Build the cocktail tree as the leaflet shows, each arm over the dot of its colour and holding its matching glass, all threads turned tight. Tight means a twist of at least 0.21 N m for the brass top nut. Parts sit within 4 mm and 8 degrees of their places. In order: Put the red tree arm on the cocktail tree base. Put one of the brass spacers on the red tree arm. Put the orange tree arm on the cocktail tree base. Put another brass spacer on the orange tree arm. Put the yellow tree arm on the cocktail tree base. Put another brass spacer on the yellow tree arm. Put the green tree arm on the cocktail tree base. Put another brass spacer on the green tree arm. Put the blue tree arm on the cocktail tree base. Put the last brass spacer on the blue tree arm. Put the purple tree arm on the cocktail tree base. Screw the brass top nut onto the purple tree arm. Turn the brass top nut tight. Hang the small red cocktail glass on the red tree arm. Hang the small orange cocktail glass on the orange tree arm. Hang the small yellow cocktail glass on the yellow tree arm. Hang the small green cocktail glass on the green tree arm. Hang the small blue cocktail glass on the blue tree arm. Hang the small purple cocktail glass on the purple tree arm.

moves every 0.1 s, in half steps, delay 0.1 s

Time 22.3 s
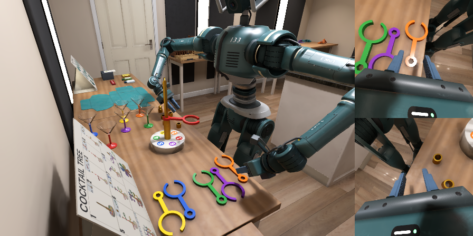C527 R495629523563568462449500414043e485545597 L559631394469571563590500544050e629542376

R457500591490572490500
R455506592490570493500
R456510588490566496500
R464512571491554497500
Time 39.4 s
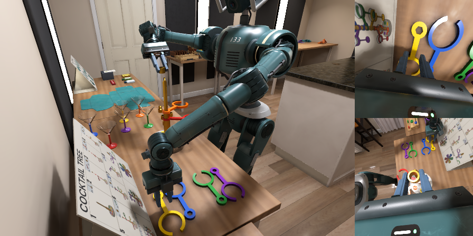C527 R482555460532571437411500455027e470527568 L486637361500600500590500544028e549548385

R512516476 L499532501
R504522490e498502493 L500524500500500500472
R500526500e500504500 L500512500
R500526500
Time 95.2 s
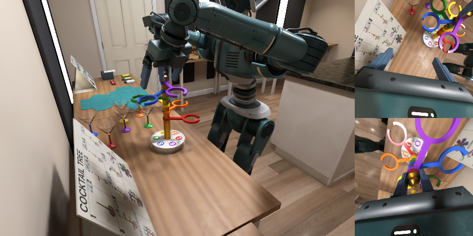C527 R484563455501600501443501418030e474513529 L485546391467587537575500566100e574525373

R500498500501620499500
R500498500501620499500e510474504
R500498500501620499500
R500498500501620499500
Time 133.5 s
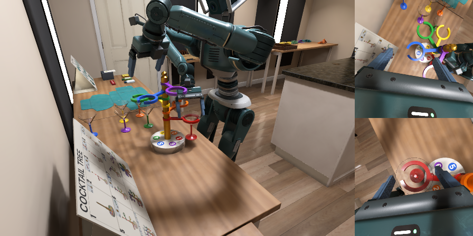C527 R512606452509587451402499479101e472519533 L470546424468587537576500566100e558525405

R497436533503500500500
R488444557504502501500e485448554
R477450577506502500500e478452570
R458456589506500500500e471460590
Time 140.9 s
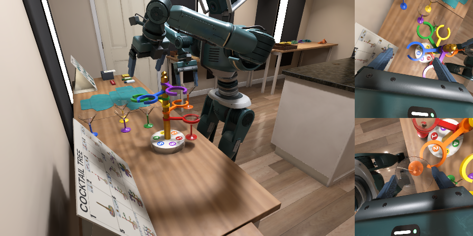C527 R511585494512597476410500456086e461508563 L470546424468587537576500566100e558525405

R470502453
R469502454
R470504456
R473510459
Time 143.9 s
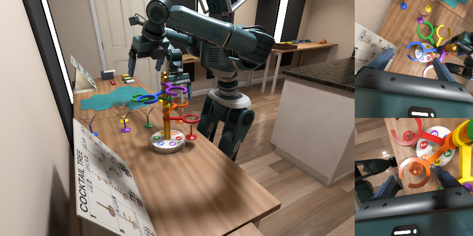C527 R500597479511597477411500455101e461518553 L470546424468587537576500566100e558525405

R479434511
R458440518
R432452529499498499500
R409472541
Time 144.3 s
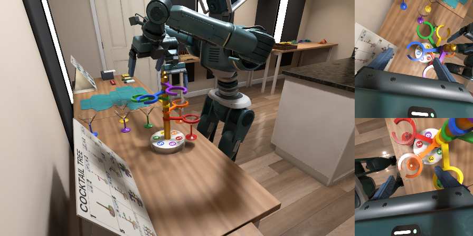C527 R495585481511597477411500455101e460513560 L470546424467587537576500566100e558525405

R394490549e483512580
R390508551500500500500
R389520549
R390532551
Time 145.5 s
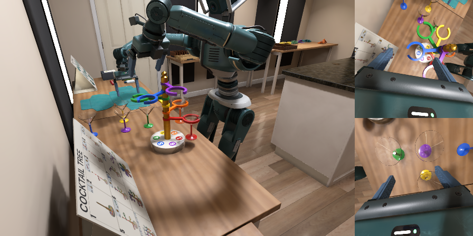C527 R426601514512597477411501455101e453531591 L470546424467587537576500566100e558525405

R430532534
R458520518
R483508506
hold
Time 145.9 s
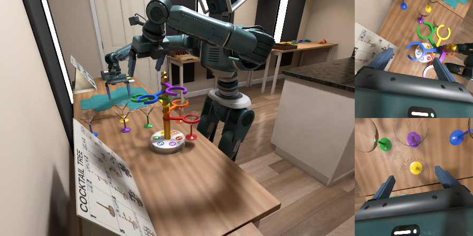C527 R413607520512596476410500455101e453537589 L470546424468587537576500566100e558525405

R500498500
hold
R499510501
R502526504
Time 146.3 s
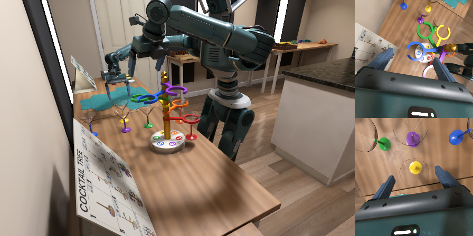C527 R413607520511597476410500456101e453537589 L470546424468587537576500566100e558525405

R503540506
R502544504
R500538500500500500496
R501530499
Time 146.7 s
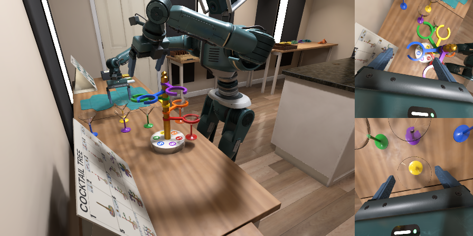C527 R414615521512597477410500456101e453541589 L470546424468587537576500566100e558525405

R500518500
hold
hold
R500500500500500500496
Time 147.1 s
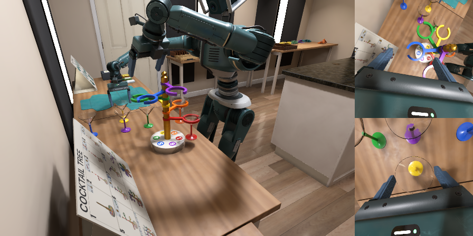C527 R414618521512597477410500455097e453543588 L470546424468587537576500566100e558525405

hold
R500500500500500500496
hold
R500500500500500500496
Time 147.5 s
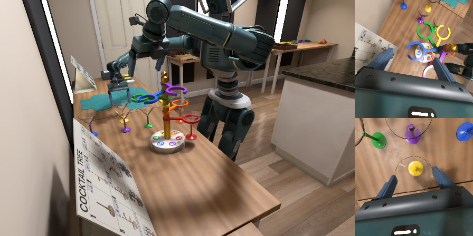C527 R414618521512597477411500455089e453543588 L470546424468587537576500566100e558525405

hold
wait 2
R503476500500500500496 L497500500499482499500
R507450498 L494500497496462496500
R517428497501500501505e502456515 L494500497494450495500
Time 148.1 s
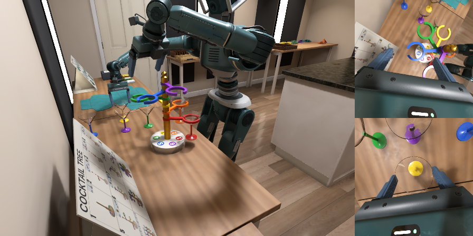C527 R414617521512597477410500455087e453542589 L469547424466587536572500569100e558525405

R532420495e504448520 L496502499496448493500
R548408490504500501500 L497502497496452493500
R559402487 L497502497497460494500
R569402482503500500500 L499500499500476497500
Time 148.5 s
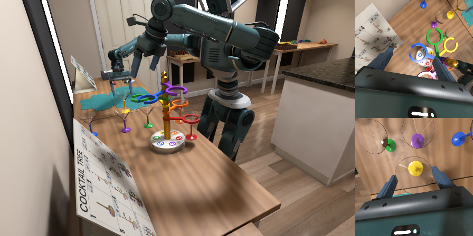C527 R420600519510597478410500456087e454532593 L468547423461590519543500590100e560523405

R574410479
R585428470 L500500500
R595448463
R602468458497500497500e505470488
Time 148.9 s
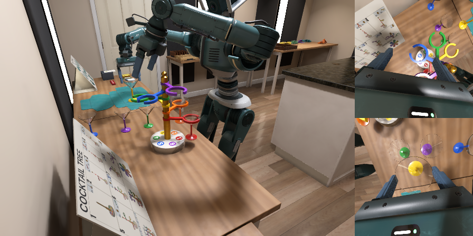C527 R436581514510597479410500456087e456522596 L468547423460591514533500594100e560522405

R602484458
R588494456497500497500
R566498452
R545500452
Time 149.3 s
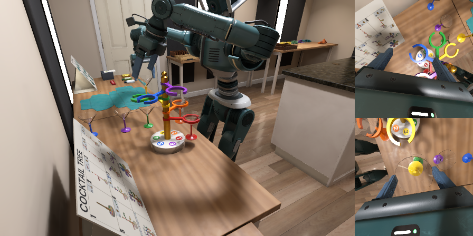C527 R457577505511597478410500456087e456517592 L468547423460590514533500594100e560522405

R532500456
R516498474
R505500491
hold
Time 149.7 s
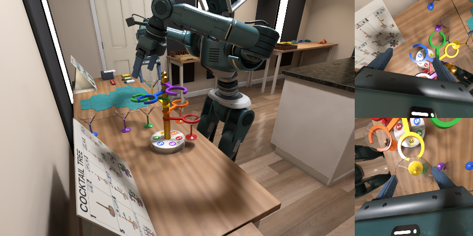C527 R464577497511597477410500456087e456516584 L468547423460591515533500594100e560522405

hold
R506502481
R517504461
R522504450e502492450
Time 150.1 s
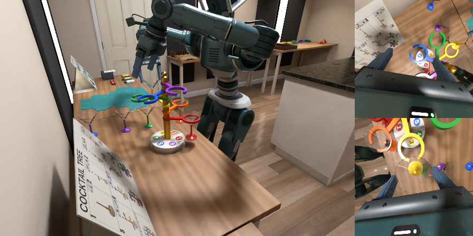C527 R464577496511597477410500456087e456516582 L468547423460591514534500594100e560522405

R524504451e505492450
R522504453
R521510457
R514524470
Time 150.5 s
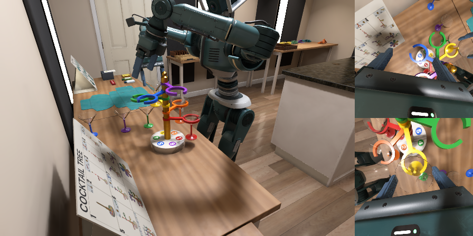C527 R469578487511597477410500456087e457515571 L468547423460591515533500594100e560522405

R508540486
R503544497
R501540499
R500524500
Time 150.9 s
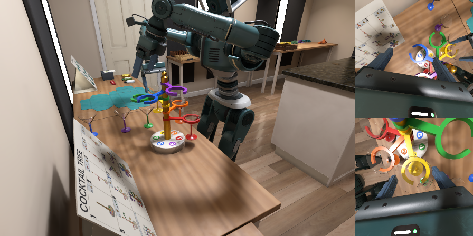C527 R471585481511597477410500456087e457518566 L468547423460591515533500594100e560522405

hold
hold
hold
R499504499
R499508499
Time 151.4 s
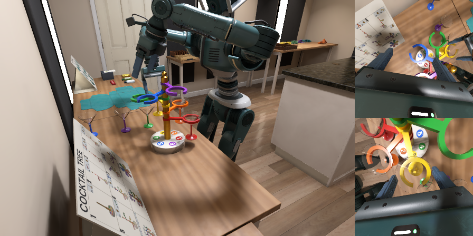C527 R471588481511597477410500456087e456520566 L468547423460590515534500594100e560522405

R499510499499498499500
R499510499
hold
hold
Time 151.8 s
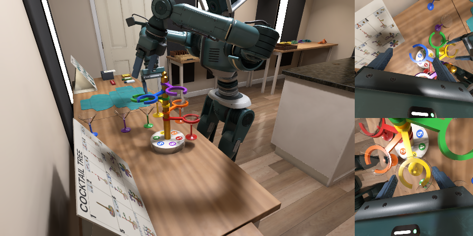C527 R471590481512596477411500455087e456521566 L468547423460590515534500594100e560522405

R500502500
hold
R500502500500500500513
hold
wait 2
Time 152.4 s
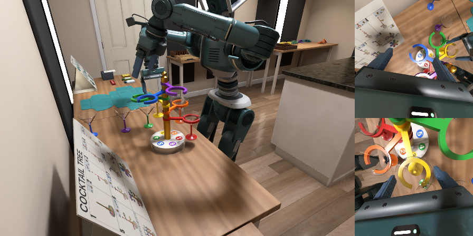C527 R471591481512596476411500455099e456522566 L468547423460590515533500594100e560522405

R500496500
R499476501
R493454504500502500500
R481448512500508500500
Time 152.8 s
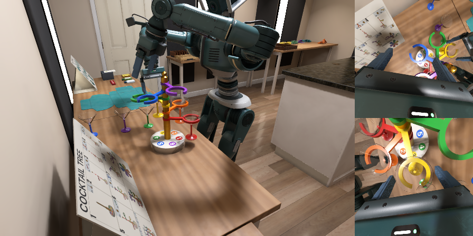C527 R471589481512596476411500455100e456521566 L468547423460591515533500594100e560522405

R467458521500512500500 L499502504499498499500
R445478533500520500500e499484540 L492508523499488499500
R422498545500526500500 L486518550499476499500
R406512554500532500500 L479528579498462496500
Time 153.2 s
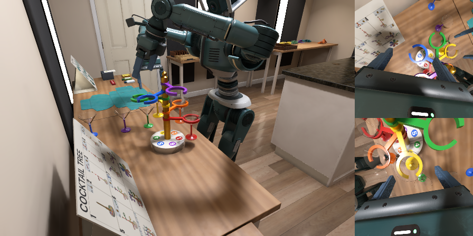C527 R464580485510596475407500463100e456517572 L468548425460591513530500595100e559521405

R396520556500536500500 L474534599500452494500
R392526555500538500500 L471538610500448494500
R393532553500538500500 L471540613500446494500e422470548
R393534551501538501500 L473540611503446494500
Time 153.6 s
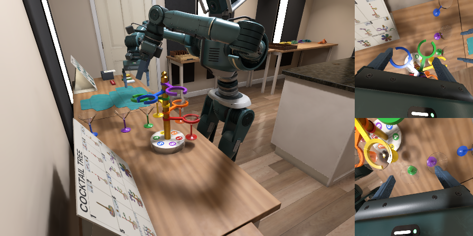C527 R443584497504596474401500488100e455520583 L462555444461592499499500600100e549518410

R394536549501538501500 L473540611503448494500
R394538549500538500500e497516509 L470542611503448494500
R396542550500538500500e497518503 L470544611504448496500
R396542550500538500500e496526496 L470546611504450496500
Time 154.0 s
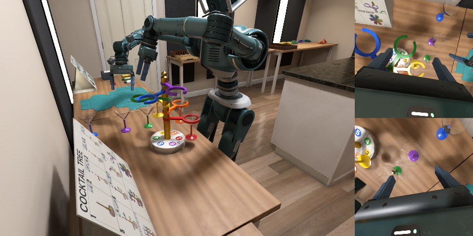C527 R420592507496597474401501516100e454524587 L456563468469594486461501592100e529513425

R397544549501538501500e495536490 L471550610504450496500
R400544549501536501500e495540482 L474558607504450496500
R405542546499534501500e495536473 L477566601506450497500
R426534535499528501500e495532470 L484576581504452498500
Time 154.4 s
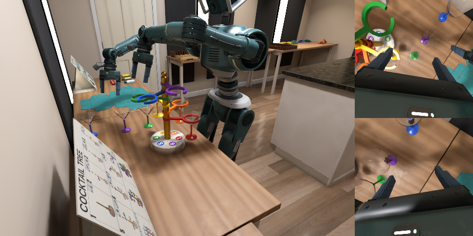C527 R398601518490597477410500543100e453532585 L450574491479595479430500571100e512516448

R447524525501520501500 L496586560504456498500
R473512511501510501500 L514596526504462498500
L524602501503466500500
L526586486503474500500
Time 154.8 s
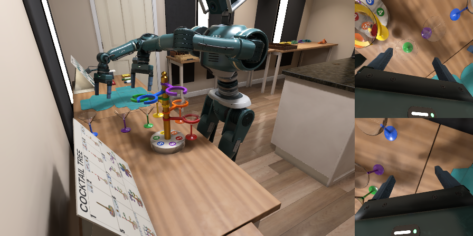C527 R386607524486597479417500556100e452537580 L449592504488596476411500545100e505527462

L521562487503482500500
L512532490
hold
hold
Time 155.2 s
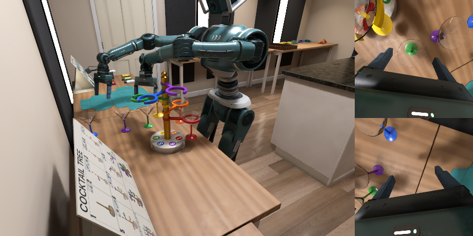C527 R386607524485597479417500556100e452537580 L453606502492597475405500532100e505533460

hold
hold
L500518500
L501534501
L501542501
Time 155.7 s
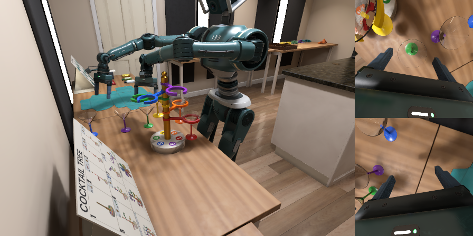C527 R386606524485597479417500556100e452537580 L453607502492597476405500532100e505534460

L500540500500500500496
L500534500
L500526500
L500514500
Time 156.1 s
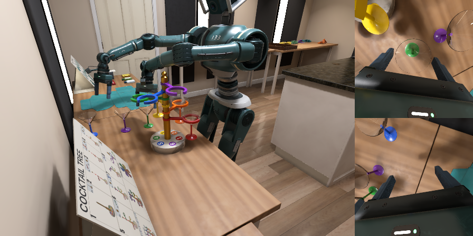C527 R386606524485597479417500556100e452537580 L454616502492597476405500532096e504539461

hold
hold
L500500500500500500496
hold
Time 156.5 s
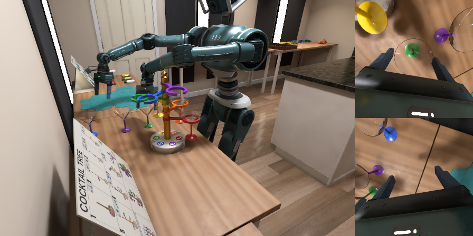C527 R386606524485597479417500556100e452537580 L454618502492597476405500532096e504540461

L500500500500500500496
hold
L500500500500500500496
hold
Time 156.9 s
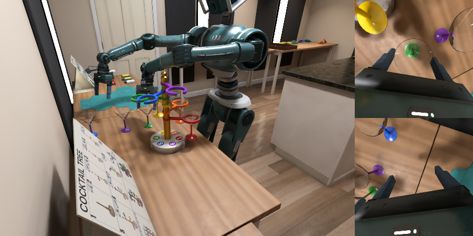C527 R386606524485597479417500556100e452537580 L454618502492597475405500532086e504540461

L500500500500500500496
hold
L500500500500500500496
L500500500500500500505
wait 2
L499476501
L497452506
L493438516496498502500
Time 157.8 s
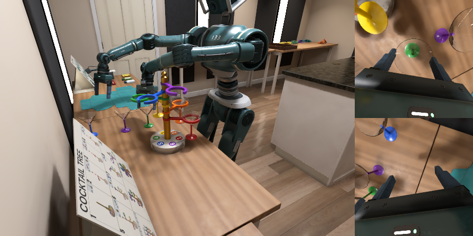C527 R386607524485597479417500556100e452537580 L454616502492597475405500532085e504539461

L491434522493498502500
L488424522496502502500
L488416510499506501500
L487404496501512499500
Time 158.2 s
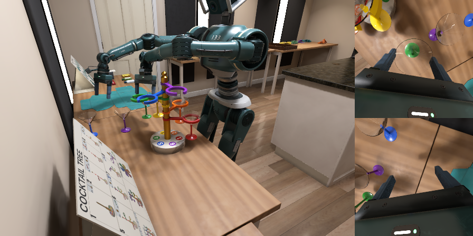C527 R386607524485597479417500556100e452537580 L452602506491596473405500532085e504532465

L485394486504520498500
L480394481504526498500
L477400481501528499500
L475420485501524499500
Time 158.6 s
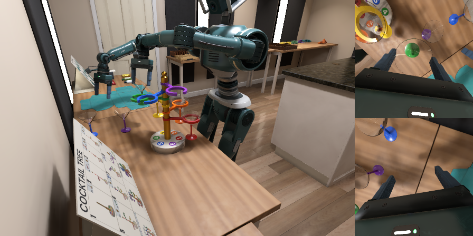C527 R386606524485597479417500556100e452537580 L448580504488596476410500544085e506521462

L481446491501518499500
L488474495
L496490499
hold
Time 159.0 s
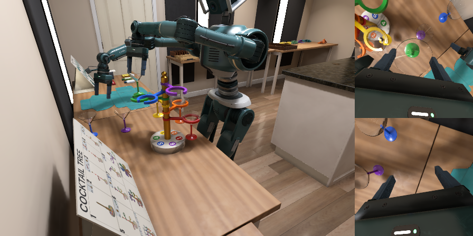C527 R386606524485597479417500556100e452537580 L444568501486597479417500556085e507516462

hold
hold
B502504500
B507510500
B512517501
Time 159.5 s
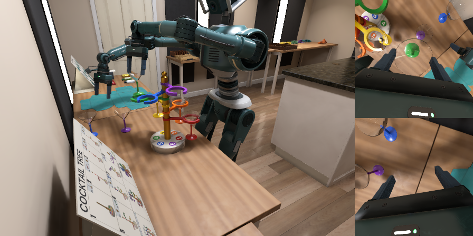C527 R386606524485597479417500556100e452537579 L444567501486597478417500556085e507516462

B516523501
B519528501
B522531501
B524534501
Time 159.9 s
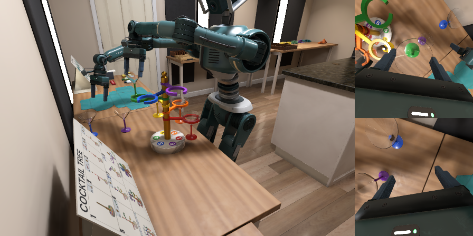C527 R385606513485597479417500556100e451537568 L443568490486597478417500556085e506516451

B525535501
B524534501
B522532501
B520529501
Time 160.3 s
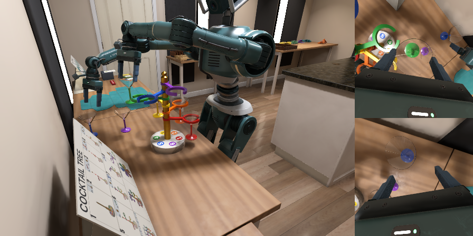C527 R382607494486597479417500556100e448537550 L440568471486597478417500555085e503516433

B517524501
B512518500
B508511500
hold
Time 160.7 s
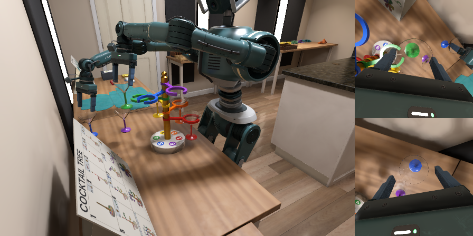C527 R380607481486597479417500555100e446537537 L438568458486597479417500555085e502516420

hold
hold
hold
hold
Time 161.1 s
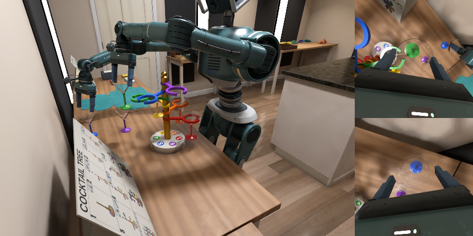C527 R379607480486597479417500555100e445537536 L438568457486597478417500555085e501516419

hold
hold
hold
R500518500 L521502498
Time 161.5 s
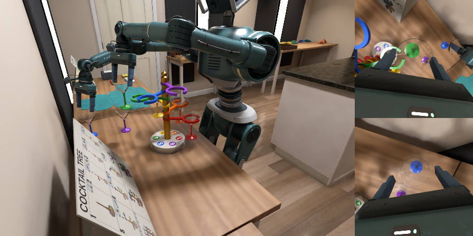C527 R380606480486597479417500555100e445537536 L438568457486597478417500555085e501516419

R499536501 L542504496
R500544503 L552502497
R500540503500500500496 L555502497
R500534500 L552506497
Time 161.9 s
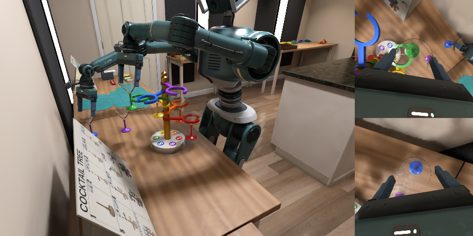C527 R379613480486597479417500555100e445540535 L446568457486597478417500555085e503515413

R500526500500500500496 L547510497
R500514500500500500496 L532524497
R500504500500500500496 L517538499
R500500500500500500496 L507546501
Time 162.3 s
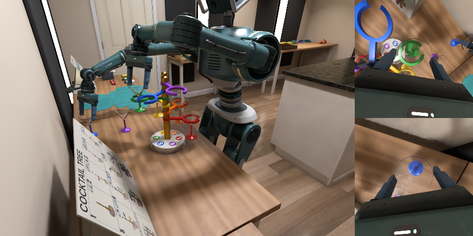C527 R380618480486597479417500555092e446544534 L455571456486597478417500555085e506514407

R500500500500500500496 L503542500
R500500500500500500496 L500524500
R500500500500500500496 L500508500
hold
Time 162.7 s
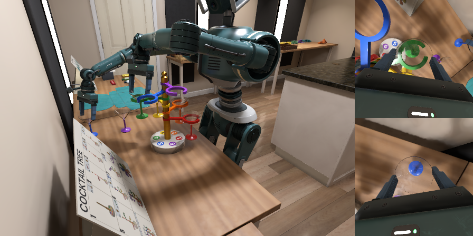C527 R379618480486597479417500555087e446544534 L455579456486597478417500555085e505518406

R500500500500500500496
L500500500
R500500500500500500505 L500504500
L500508500
L500512500
L500512500
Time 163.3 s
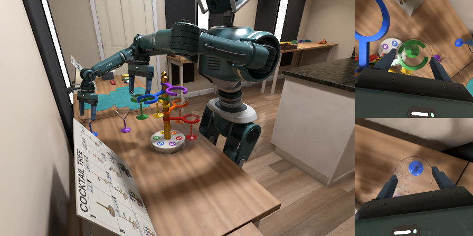C527 R380618480486597479417500555086e446544533 L456580456486597478417501555085e505518406

hold
hold
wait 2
L500502500499500501515
hold
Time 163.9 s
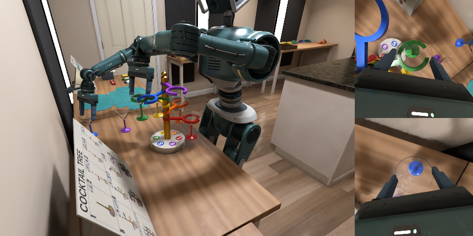C527 R380618480486597479417500555086e446544534 L456582456486597478417500555085e504519406

hold
hold
R503486497 L500486500
R507462493500498500500 L501460499
